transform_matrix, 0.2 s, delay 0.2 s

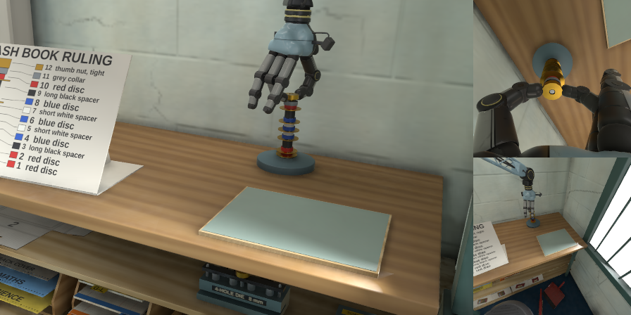R 853 -311 168, 1 0 -100, -99 15 -1, 30, tips 0 -28 157, 30 103 173, 0 26 160, -30 94 176. Base. Camera -73 -927 385, 73 61 -32, 65 -76 5
matrix: -0.154 -0.988 0.006 0.853 -0.988 0.154 -0.001 -0.311 0.000 -0.006 -1.000 0.168; gripper: 0.030; thumb: 0.000 -0.028 0.157; index: 0.030 0.103 0.173; middle: 0.000 0.026 0.160; ring: -0.030 0.094 0.176
base: 0.000 0.000 0.000

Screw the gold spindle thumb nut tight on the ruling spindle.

matrix: -0.154 -0.988 0.005 0.853 -0.988 0.154 0.001 -0.310 -0.001 -0.005 -1.000 0.168; gripper: 0.015; thumb: 0.000 -0.024 0.155; index: 0.030 0.108 0.170; middle: 0.000 0.017 0.156
